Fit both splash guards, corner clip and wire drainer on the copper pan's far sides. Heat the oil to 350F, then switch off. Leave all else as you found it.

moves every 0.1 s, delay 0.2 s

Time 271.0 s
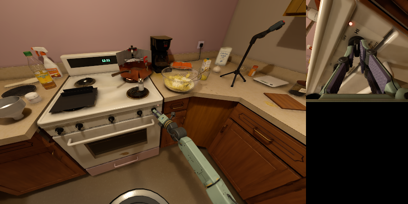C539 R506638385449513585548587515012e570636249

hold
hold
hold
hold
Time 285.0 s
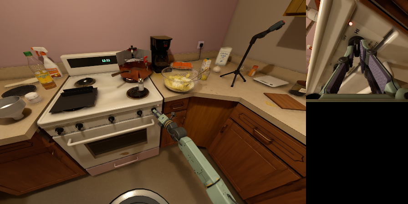C539 R506638385449513585548587515012e570636249

hold
hold
hold
hold
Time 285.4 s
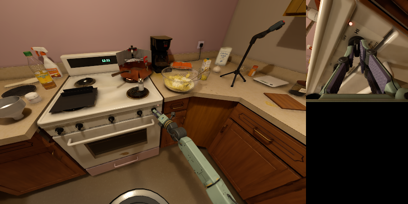C539 R506638385449513585548587515012e570636249

hold
hold
hold
hold
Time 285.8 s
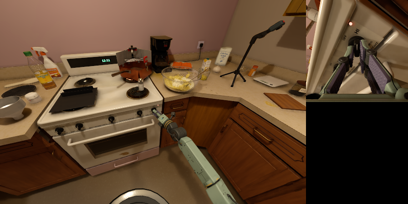C539 R506638385449513585548587515012e570636249

hold
hold
hold
hold
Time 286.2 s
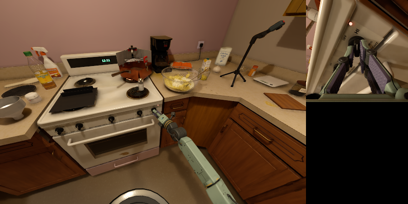C539 R506638385449513585548587515012e570636249

hold
hold
hold
hold
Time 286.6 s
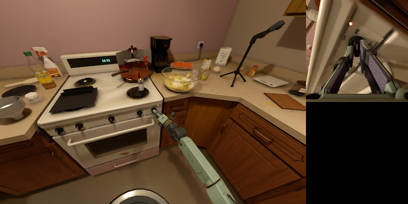C539 R506638385449513585548587515012e570636249

hold
hold
hold
hold
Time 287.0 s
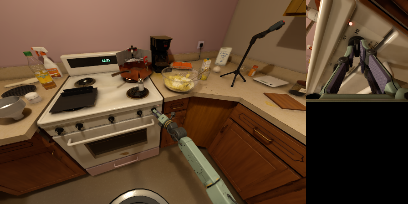C539 R506638385449513585548587515012e570636249

hold
hold
hold
hold
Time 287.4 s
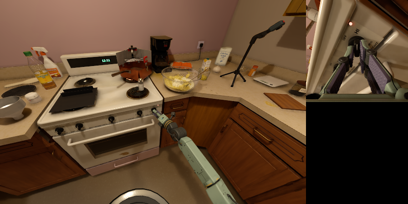C539 R506638385449513585548587515012e570636249

hold
hold
hold
hold
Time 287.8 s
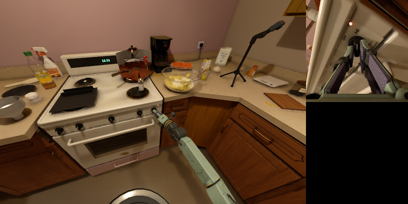C539 R506638385449513585548587515012e570636249

hold
hold
hold
hold
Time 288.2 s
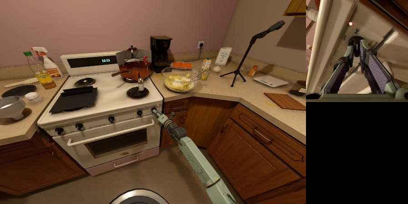C539 R506638385449513585548587515012e570636249

hold
hold
hold
hold
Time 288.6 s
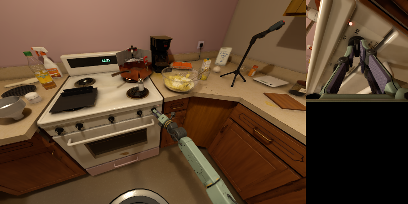C539 R506638385449513585548587515012e570636249

hold
hold
hold
hold
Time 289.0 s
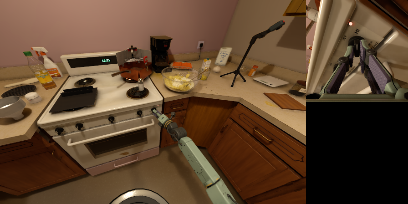C539 R506638385449513585548587515012e570636249

hold
hold
hold
hold
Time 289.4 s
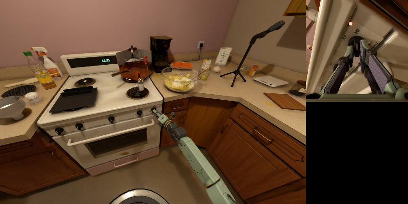C539 R506638385449513585548587515012e570636249

hold
hold
hold
hold
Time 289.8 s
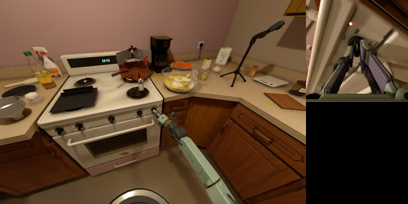C539 R506638385449513585548587515012e570636249

hold
hold
hold
hold
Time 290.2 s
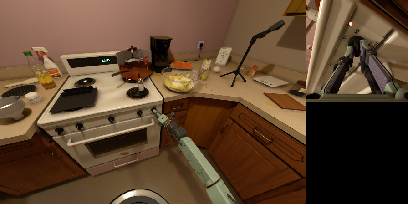C539 R506638385449513585548587515012e570636249

hold
hold
hold
hold
